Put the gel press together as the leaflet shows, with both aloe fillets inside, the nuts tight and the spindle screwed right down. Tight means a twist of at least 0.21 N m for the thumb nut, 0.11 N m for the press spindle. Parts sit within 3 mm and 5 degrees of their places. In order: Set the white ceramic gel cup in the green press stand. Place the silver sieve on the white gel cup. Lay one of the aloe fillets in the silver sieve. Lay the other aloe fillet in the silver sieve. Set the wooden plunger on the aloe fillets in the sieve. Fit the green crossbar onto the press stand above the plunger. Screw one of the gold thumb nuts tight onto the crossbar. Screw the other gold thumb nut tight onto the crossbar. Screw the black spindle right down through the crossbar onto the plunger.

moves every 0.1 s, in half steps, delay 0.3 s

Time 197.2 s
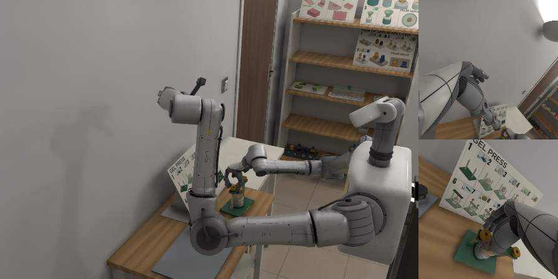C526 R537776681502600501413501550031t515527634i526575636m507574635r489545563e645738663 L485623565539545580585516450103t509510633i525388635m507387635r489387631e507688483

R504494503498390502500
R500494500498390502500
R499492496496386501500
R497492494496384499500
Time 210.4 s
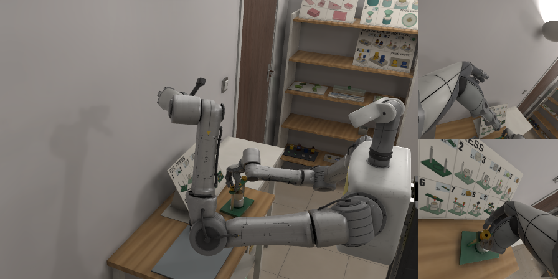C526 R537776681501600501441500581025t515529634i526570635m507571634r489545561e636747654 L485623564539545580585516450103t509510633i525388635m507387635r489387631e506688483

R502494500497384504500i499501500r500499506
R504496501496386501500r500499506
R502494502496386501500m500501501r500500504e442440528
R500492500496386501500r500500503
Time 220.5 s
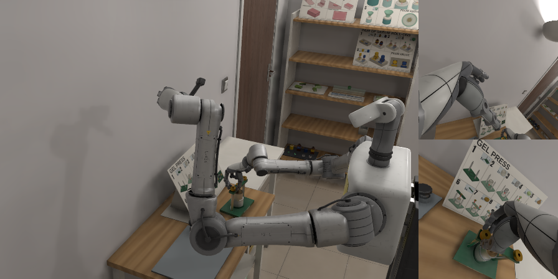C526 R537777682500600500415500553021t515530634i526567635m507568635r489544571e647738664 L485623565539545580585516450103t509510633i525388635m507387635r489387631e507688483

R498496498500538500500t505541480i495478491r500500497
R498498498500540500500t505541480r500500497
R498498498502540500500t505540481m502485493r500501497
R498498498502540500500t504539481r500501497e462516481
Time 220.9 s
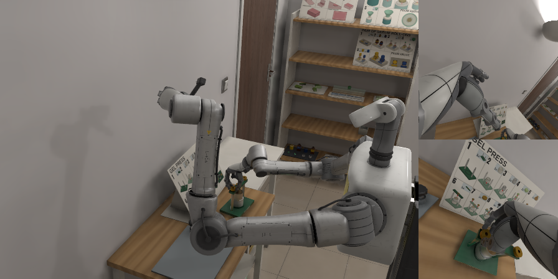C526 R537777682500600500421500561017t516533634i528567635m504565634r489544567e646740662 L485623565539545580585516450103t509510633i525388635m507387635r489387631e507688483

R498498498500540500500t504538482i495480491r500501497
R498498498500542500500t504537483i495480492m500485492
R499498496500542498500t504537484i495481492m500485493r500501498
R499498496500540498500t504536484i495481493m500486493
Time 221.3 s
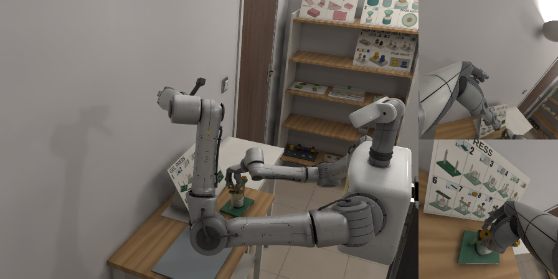C526 R537777682499600500441500581017t516533634i527567635m506566635r489545563e640744657 L485623564539545580585516450103t509510633i525388635m507387635r489387631e506688483

R498498498502540500500t504536484r499502499
R499498496502540500500t504536484
R498498498500528500500t504536484
R498498498t504536484
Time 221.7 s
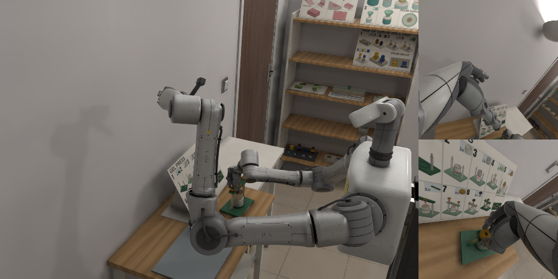C526 R537777682500600499466500594018t516532634i527567635m507566635r489546560e633747653 L485623565539545580585516450103t509510633i525388635m507387635r489387631e506688483

Rt504536485
Rt504536485
Rt503529489i497485494m499486494
Rt501512497i499494498m499495498
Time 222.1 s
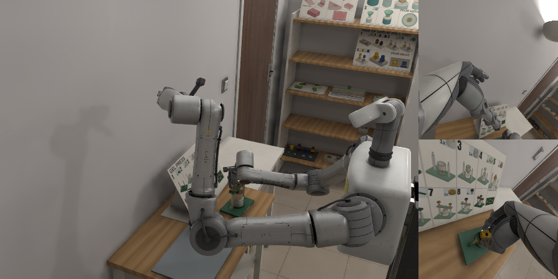C526 R537777682499600500483500599019t516532634i526566635m508568635r488547560e628749649 L485623564539545580585516450103t509510633i525388635m507387635r489387631e506688483

Rt500500499i500501500m500501500
Rt500499500
hold
R502494498i500501500m500501500
R502490498500494500500t500499500i500502500m500502500
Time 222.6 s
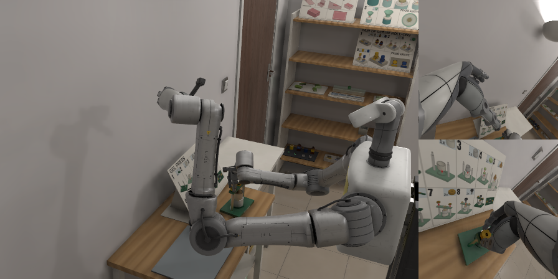C526 R537777682500600500484500599021t515531634i526567635m507568635r488547560e628749649 L485623564539545580585516450103t509510633i525388635m507387635r489387631e506688483

R500490498500462500500t499495500i499507500m500506500r500499503e529484526
R502494500500428500500t499494500m500507500r501497506e562472547
R504496501500408500500t499497500m500504500r501497507
R504498501500408502500t500503500i500497500m499498500r501498509
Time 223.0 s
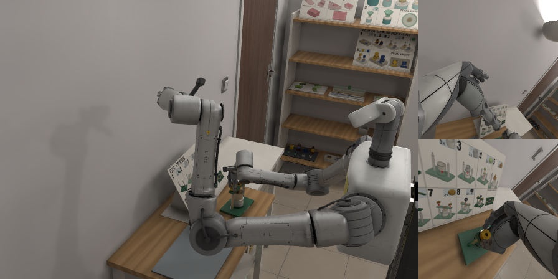C526 R537776682500600500482500598025t515529634i527569636m507571635r488547560e628749649 L485623564539545580585516450103t509510633i525388635m507387635r489387631e506688483

R504502501499438504500t501507500i500493500m499493500r500499506
R502504498t502510500i500489500m500490500
R500504498498496502500t502509500i500494500m500495500
R500500498t500499500i500499500m500495500
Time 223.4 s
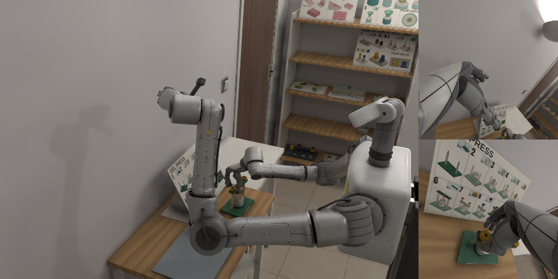C526 R537776682501600501431500572034t514525634i526575636m507576635r489544568e642742660 L486623564539545580585516450103t509510633i525388635m507387635r489387631e507688483

Rt501507498i499495498m500497499
Rt502524491i498487495m499489495r500501497
Rt505539483i497479492m499483491r500500497
R502498498500502500500t506543479i496477491m499481490r500500497
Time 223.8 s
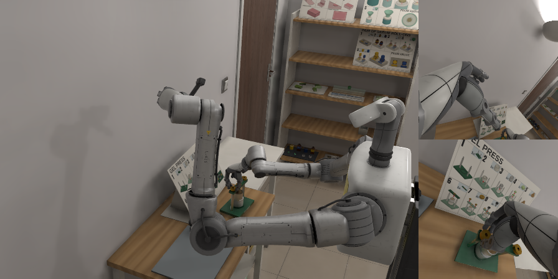C526 R537777682500600500424500564022t515530635i526568636m507568636r489543571e645741661 L485623564539545580585516450103t509510633i525388635m507387635r489387631e507688483

R500498498500514500500t505542480r500500497
R500498498502528500500t505541480r500500497
R500498498502536500500t505541480i496476490r500500497
R500498498500540500500t505541480r500501497
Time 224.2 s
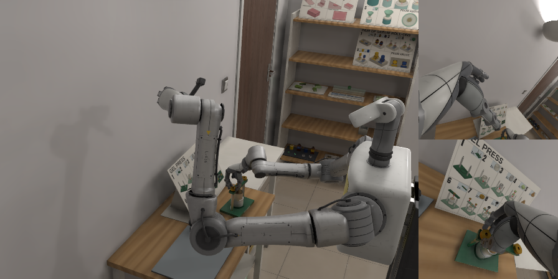C526 R537777682500600500424500565018t516532634i526567635m506566634r489544568e645741661 L485623565539545580585516450103t509510633i525388635m507387635r489387631e507688483

R500498498500540500500t505540481i497477491m499482492r500501497e460514480
R500498498500540498500t504539482i497478491m499483492r500501497
R500498498500542498500t504539482r500501497
R500498498500544500500t504537483i495480492m500485493
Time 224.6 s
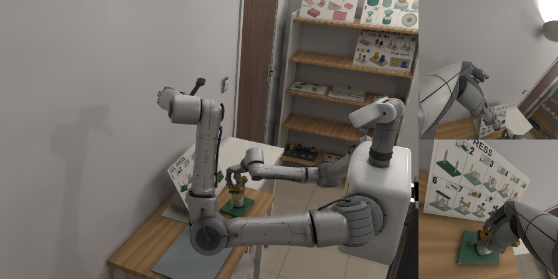C526 R537777682499600500441500581019t516532634i525567636m507566634r489544565e640745657 L485623564539545580585516450103t509510633i525388635m507387635r489387631e507688483

R502498498502542498500t504536484m500483492r500501498
R504498499502540498500t504536484i497482493r500501499
R502498498500526500500t504536484
R502498498500512500500t503536485m500484493
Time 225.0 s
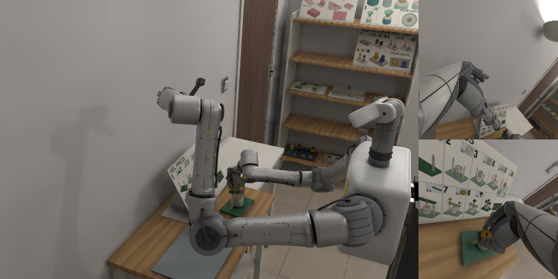C526 R536777682499600499466500594018t516532634i525566635m506567635r489545561e633748652 L485623564539545580585515450103t509510633i525388635m507387635r489387631e507688483

Rt503535485
Rt503535485m500485493
Rt503534485
Rt503534486
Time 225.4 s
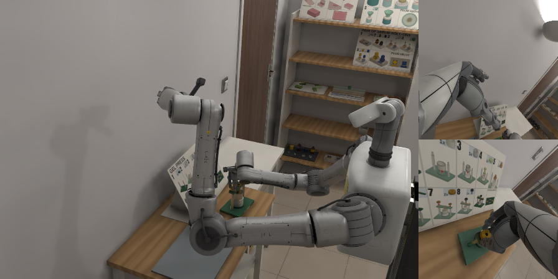C526 R537777682499600500483500599018t516532634i527566635m506567635r489546560e628749649 L485623564539545580585516450103t509510633i525388635m507387635r489387631e506688483

R502498500t503534486i496482493
Rt503534486
Rt503534486
Rt503534486
Rt503533486
Rt503533486m499486493
Rt501519494i498490497m500492497
Rt500502500i500499500m500499500
Rt500499500i500501500m500501500
hold
Ri499501500m500501500
Rt500500499i500501500m500501500
Rt500497500i500505500m500505500
Rt499495500i499509499m500508500r500498505
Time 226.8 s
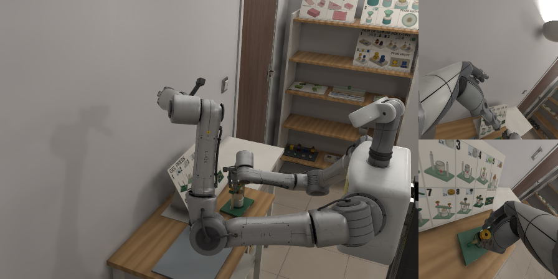C526 R537777682500600500484500599023t515529634i527568636m506568635r489546560e628749649 L485623564539545580585516450103t509510633i525388635m507387635r489387631e507688483

Rt499496500i499507499m500506500
Rt500499500i499503500m500502500r500499507
Rr500499506
Rr500499506
Rt500501500
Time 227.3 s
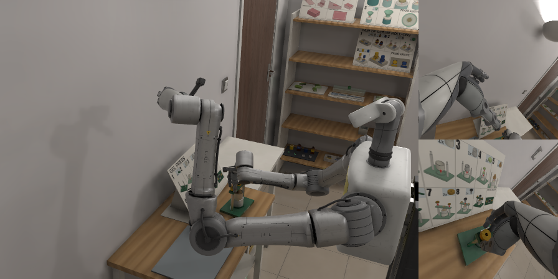C526 R537777682500600500484500599034t514525634i526576635m506575635r489545564e627749649 L485623564539545580585516450103t509510633i525388635m507387635r489387631e506688483

hold
R502494500
R502486500
R500478498500498500500
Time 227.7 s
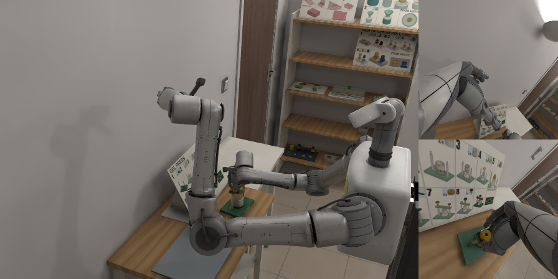C526 R537777682500600500484500599033t514526634i526575635m506575635r489543571e627749649 L485623564539545580585516450103t509510633i525388635m507387635r489387631e506688483

R495472493500494500500
R490472486500490500500t499497500i500503500m500504500e488486511
R483476479500482500500t499493500i500507500m500508500
R476486472500474500500t498490500i500510500m500510500
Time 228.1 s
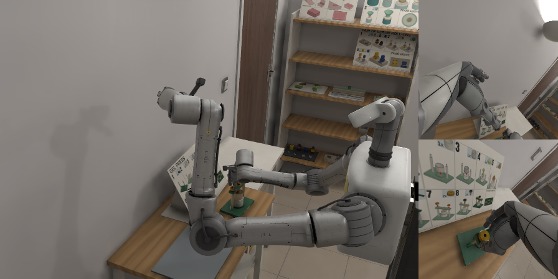C526 R537775682500600500484500599033t515526634i526575635m506575635r489543571e627748649 L485623564539545580585516450103t509510633i525388635m507387635r489387631e506688483

R466496465500468500500t498490500i500509500m500509500
R463506461500464500500t499494500
R461514458500460502500
R461514460500460502500
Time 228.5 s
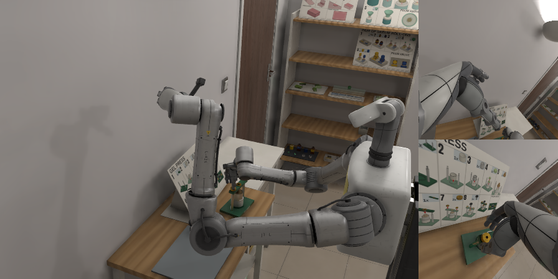C526 R533771678500600500472500596046t514520634i526582636m507582635r489543571e626746651 L485623564539545580585516450103t509510633i525388635m507387635r489387631e507688483

R461514458500460502500
R459514458498460502500
R459516458498460502500e485488506
R459514460500460502500
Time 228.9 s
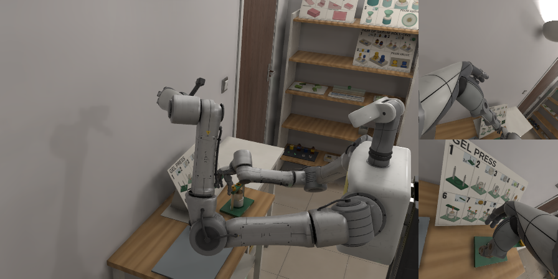C526 R525773670500600501446500584057t513514634i526587636m507587635r489543571e625746651 L485623564539545580585516450103t509510633i525388635m507387635r489387631e506688483

R461514460500460502500
R461514458500460502500
R459512458500460502500
R461514458498460502500
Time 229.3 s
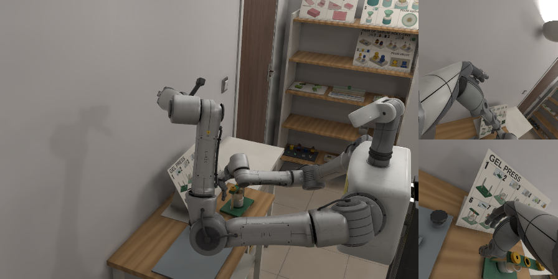C526 R516777661500600500424500565057t513514634i526587636m507587635r489543571e622744652 L485623564539545580585516450103t509510633i525388635m507387635r489387631e507688483

R459514458498460502500
R459514458500460502500
R459514458500460502500
R463512461498462502500
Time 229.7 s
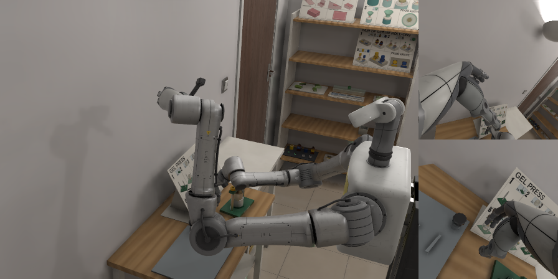C526 R507780653500600500409500541057t513514634i526587636m507587635r489543571e618742652 L485623564539545580585516450103t509510633i525388635m507387635r489387631e507688483

R466510465498466502500
R474508472500474502500
R483506479500480502500
R490502486500488500500
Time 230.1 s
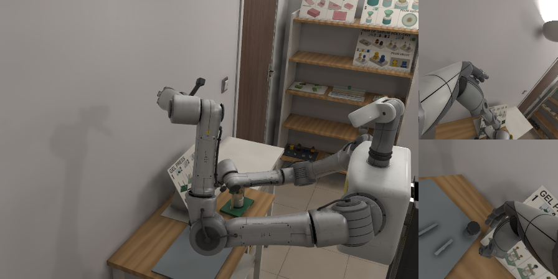C526 R498783644500600500401500513057t513514634i526587636m507587635r489543571e611739652 L485623564539545580585516450103t509510633i525388635m507387635r489387631e507688483

R497500495500494500500
hold
hold
hold
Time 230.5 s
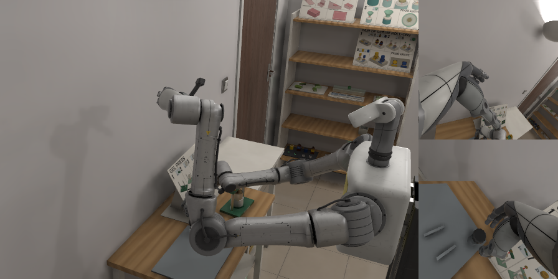C526 R494785640500600500400500498057t513514634i526587636m507587635r489543571e607736651 L485623564539545580585516450103t509510633i525388635m507387635r489387631e506688483

R498506498
R494516497
R492530497498502500500
R490538497
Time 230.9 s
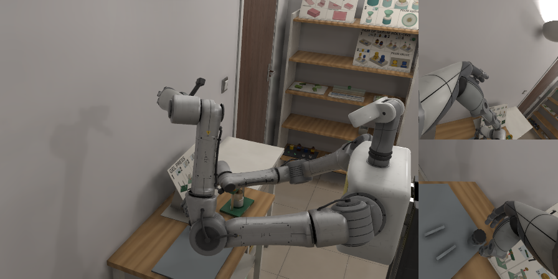C526 R493785640500600500400500497057t513514634i526587636m507587635r489543571e607736651 L485623564539545580585516450103t509510633i525388635m507387635r489387631e507688483

R494538497
R498530500t501503500i500498500m500499500
R502520498t501507500i500495500m500495500
R502512498t501506500m500492500
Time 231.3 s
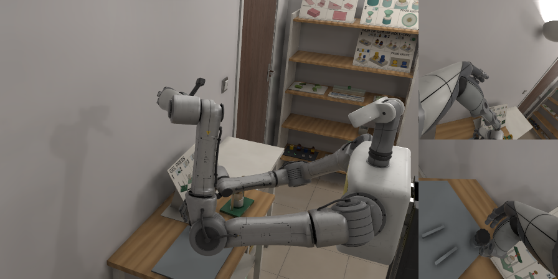C526 R491792639500600499400500497057t513514634i526587636m507587635r489543571e605738648 L485623564539545580585516450103t509510633i525388635m507387635r489387631e507688483

Rt501505500i500495500m500495500
Rt501504500i500495500m500495500
Ri500495500m500497500
Rt500508498i499496499m500496499r500500499
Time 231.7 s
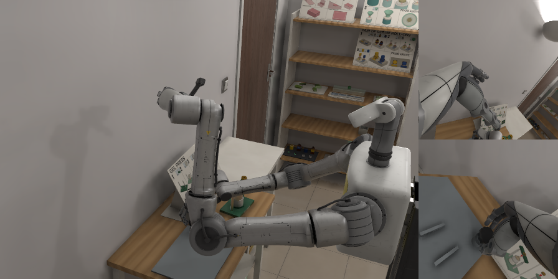C526 R491797639500600499400500497046t514520634i526583636m506582635r489543571e604739646 L485623564539545580585516450103t509510633i525388635m507387635r489387631e506688483

Rt502524494i499490498m500489497r500500497
Rt504537488i498483496m500483494
Rt503533490i498484496m500484494r500500497
Rt503531491i498484496m500483495r500500497
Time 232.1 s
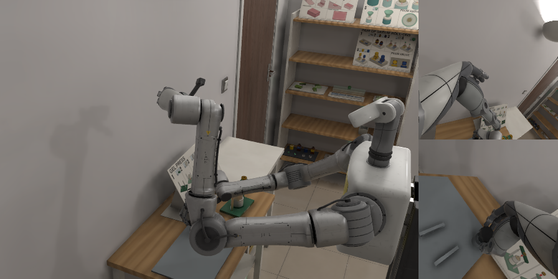C526 R491797639500600499400500497040t514522634i525578635m506579635r489543571e604739646 L485623564539545580585516450103t509510633i525388635m507387635r489387631e507688483

R502494500t502527493i498486497m499485496r500500497
R502490500t501522495i499489498m500488497r500500497
R502480498t501517496i499492498m500491497r500501497
R502468498t500512498i499495499m500493498r500501497
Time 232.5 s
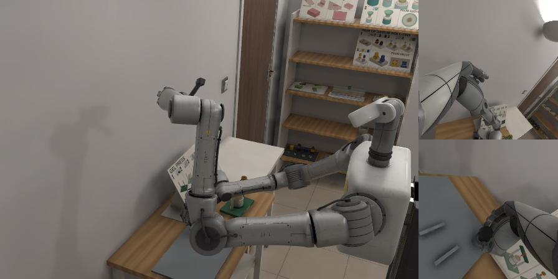C526 R491797639500600499400500497038t514524634i526577635m507578635r489543567e604739646 L485623564539545580585516450103t509510633i525388635m507387635r489387631e507688483

R502458498t500509498i499496499m500495498r500501497
R502454500t500507499i499497500m500496499r500501498
R502460498t500507499r500501499
R502472500t500510498i500496499m500494498r500502499
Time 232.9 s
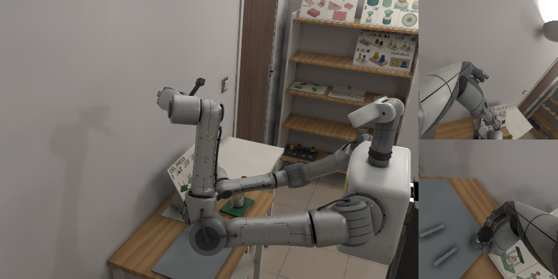C526 R491792639500600499400500498039t514523634i526577635m507578635r489544563e604739647 L485623564539545580585516450103t509510633i525388635m507387635r489387631e507688483

R502486498t500513498i500495499m500493498
Rt500513498i500494499
R502496498t501515497i499494499m500492498
Rt501515497
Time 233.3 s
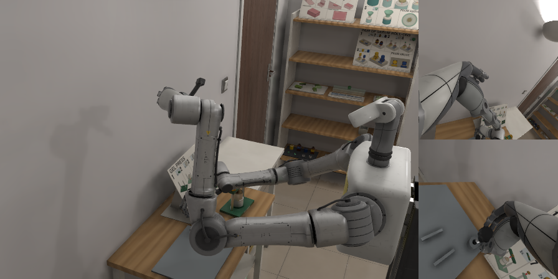C526 R491785639500600499400500497039t514522634i526577635m507578635r489546561e604736649 L485623564539545580585516450103t509510633i525388635m507387635r489387631e507688483

Rt500513497
Rt500512498m500493498
R504494501500498500500t500511498i499495499
R507486505500494500500t500511498
R514474512500488500500t500511498e505476525
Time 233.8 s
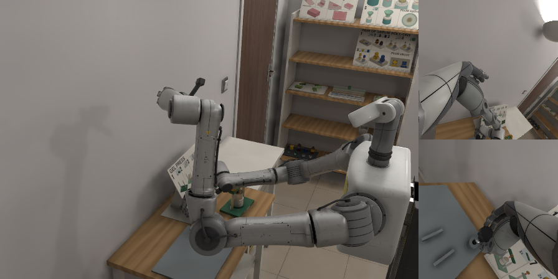C526 R491785639500600499400500497039t514523634i526577635m507578635r489547561e604736650 L485623564539545580585516450103t509510633i525388635m507387635r489387631e507688483

R524460519500480500500t500511498
R532444529500472500500t500512498
R537432535500466500500t500512498
R541424538500462500500t500512498
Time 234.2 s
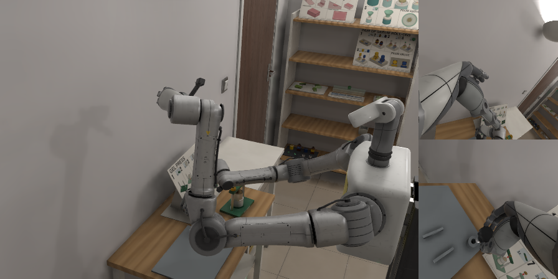C526 R492783640500600499400500493039t514523634i526577635m507578635r489547561e605734652 L485623564539545580585516450103t509510633i525388635m507387635r489387631e506688483

R543422540498460500500t500512498
R545428543498460500500t500512498
R548436547498460498500t500511498
R553450552500460498500t500511498
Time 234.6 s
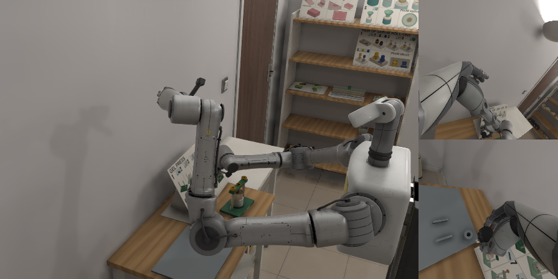C526 R499770647500600501405500470039t514523634i526577635m507578635r489547561e611724663 L485623564539545580585516450103t509510633i525388635m507387635r489387631e506688483

R559464557500458498500t500511498
R562478559498458500500t500512498
R566488564498460500500t500512498
R570496566498460498500t500512498
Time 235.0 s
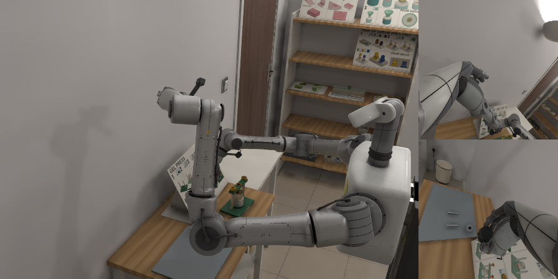C526 R509758657500600501417500444039t514523634i526577635m507578635r489547561e616713671 L485623564539545580585516450103t509510633i525388635m507387635r489387631e506688483

R570498566500460498500t500512498
R570502564500460498500t500512498
R570504566500460498500t500512498
R566508562500460498500t500512498
